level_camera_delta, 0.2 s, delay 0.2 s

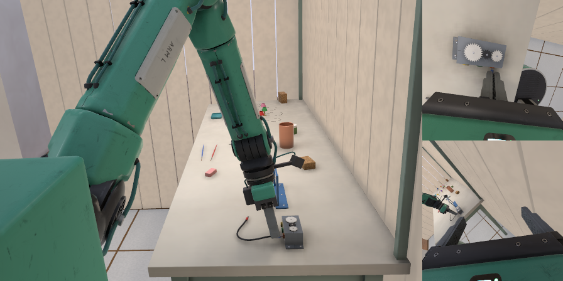R 227 228 116, 48 36 80, 75 31 -59, 110. L 105 484 741, 18 96 -22, -9 -21 -97, 2. Camera 1315, -3 32 95, 100 8 0

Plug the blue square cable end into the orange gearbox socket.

R500500500500500500500 L501499502500500500516
